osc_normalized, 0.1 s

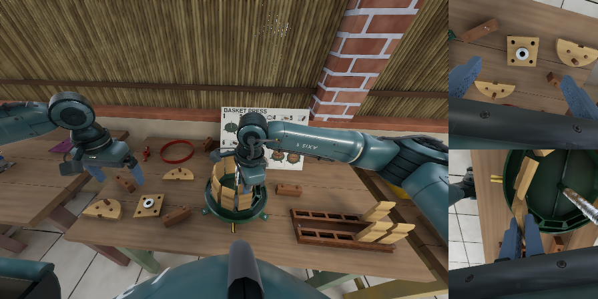R 392 -30 192, 0 -2 -100, 95 31 -1, 7. L 359 329 236, 0 0 -100, 0 100 0, 110. Base. Camera 114 8 574, 76 7 -64, 9 -100 0

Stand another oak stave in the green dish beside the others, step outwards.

[0.000, 0.000, 0.000, 0.007, 0.001, -0.007, 1.00, 0.000, 0.000, 0.000, 0.000, 0.000, 0.000, -1.00, 0.000, 0.000, 0.000]
